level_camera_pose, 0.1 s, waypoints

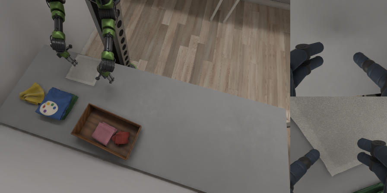R -595 954 644, 11 99 -7, 82 -13 -55, 56, tips 0 -37 146, 12 36 147, -12 35 147. L -285 948 486, 1 100 -7, -83 5 55, 44, tips 0 31 146, 12 -30 146, -12 -30 146. Base. Camera 1835, 1 94 34, 100 -1 0
R351739411511599493582487445056t500500500i500500500m500500500 L429737372501600493417505555044t500500500i500500500m500500500 B500500500

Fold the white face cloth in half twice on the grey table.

L429737371502600494417505556043t500500499 B506476560
